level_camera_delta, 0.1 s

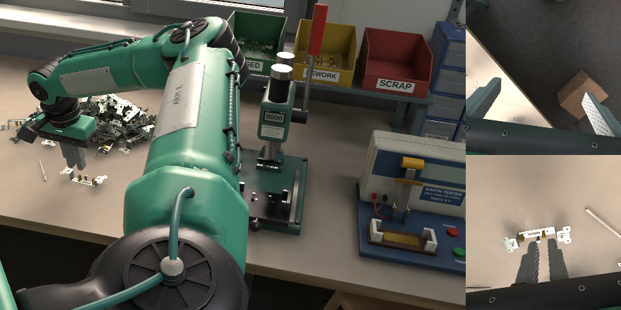R -297 576 849, 5 98 17, -96 0 29, 13. L -496 216 514, 0 100 0, -83 0 -56, 110. Camera 631, 4 53 85, 100 -7 0

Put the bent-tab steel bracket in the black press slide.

R500520500 L500500500500500500500
